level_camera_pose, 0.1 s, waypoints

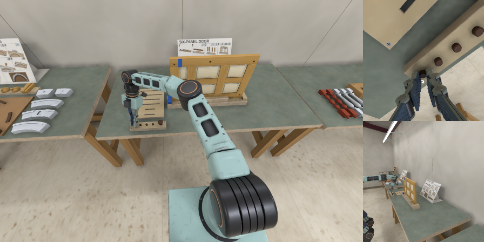R -289 681 506, -14 94 -31, 91 0 -42, 12. Base. Camera 729, 0 79 61, 100 0 0
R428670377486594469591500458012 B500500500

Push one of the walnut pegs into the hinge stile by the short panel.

R428667377486594469591500458000
